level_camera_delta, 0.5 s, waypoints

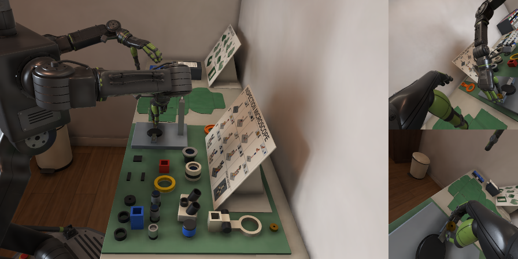R -126 719 1183, 0 100 -1, -26 1 97, 24, tips 15 28 124, 23 68 125, 6 67 125, -10 40 65, -21 39 59. L -177 522 1330, 44 86 -24, -76 50 40, 96, tips 15 12 123, 21 -106 124, 4 -106 125, -13 -107 122, -28 -104 102. Base. Camera 778, 3 54 84, 100 -6 0

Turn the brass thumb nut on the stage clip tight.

R500500499501480501503t500497501i500500500m500501500r500500502l500500502 L500500500500500500500 B500500500
